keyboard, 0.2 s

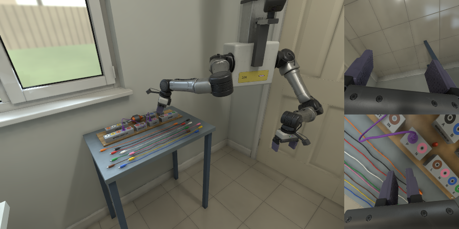R -102 438 989, -37 93 6, 0 -7 100, 17. L 588 605 783, 0 100 0, -99 0 -15, 94. Base. Camera 1371, -2 43 90, 100 5 0

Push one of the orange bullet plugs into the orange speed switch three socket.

R> d19 r4 s18 q5 l13
